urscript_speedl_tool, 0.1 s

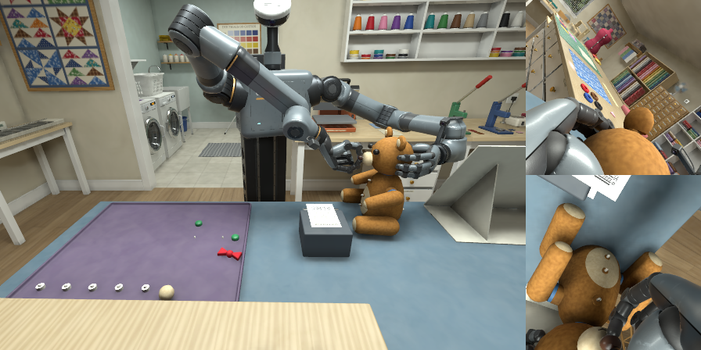R 286 268 698, 100 -1 -9, 4 95 32, 3, tips 16 31 107, 25 55 109, 6 45 63, -13 42 57. L 372 254 674, -99 1 14, 14 -2 99, 96, tips 17 18 120, 28 -94 125, 6 -99 125, -17 -93 122. Base. Camera 469, -1 42 91, 100 2 0

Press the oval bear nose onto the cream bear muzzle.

speedl(in_tool([0.003, 0.002, 0.004, -0.01, 0.00, -0.14]), a=5) # right
rq_move(255) # right
set_thumb([0.000, 0.000, 0.000]) # right
set_index([0.000, 0.000, 0.000]) # right
set_middle([0.000, 0.000, 0.000]) # right
set_ring([0.000, 0.000, 0.000]) # right
speedl(in_tool([0.000, 0.000, 0.000, 0.00, 0.00, 0.00]), a=5) # left
rq_move(32) # left
set_thumb([0.000, 0.000, 0.000]) # left
set_index([0.000, 0.000, 0.000]) # left
set_middle([0.000, 0.000, 0.000]) # left
set_ring([0.000, 0.000, 0.000]) # left
set_base([0.000, 0.000, 0.00])
